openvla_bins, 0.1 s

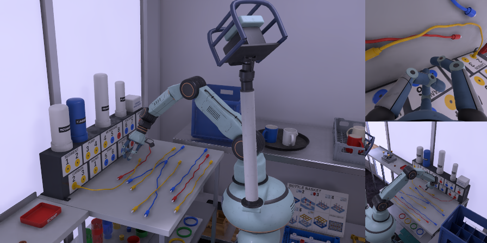R -289 193 1959, -43 90 -6, -62 -34 -71, 28, tips 0 28 102, 16 9 146, -17 10 146. Base. Camera 889, 2 -94 -33

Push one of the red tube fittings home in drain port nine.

124 136 109 131 112 120 51 128 128 128 128 128 128 128 128 128 128 128 128
